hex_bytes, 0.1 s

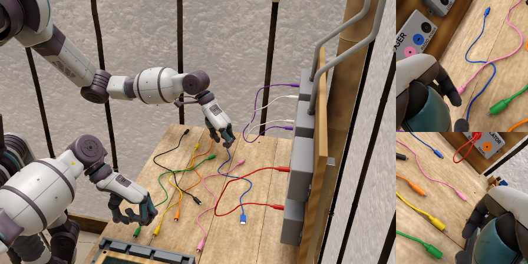R -178 814 820, 3 98 -21, 97 -8 -23, 11, tips 24 36 133, 26 80 135, 9 54 93. L 96 825 1257, 21 97 8, -61 7 79, 12, tips 24 -36 133, 26 -81 135, 9 -55 93. Base. Camera 872, 0 52 85, 100 0 0

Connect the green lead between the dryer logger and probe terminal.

8037F5828800800800E79800800800800800800800800800800800800800800800E66800800800800800800800800800800800800
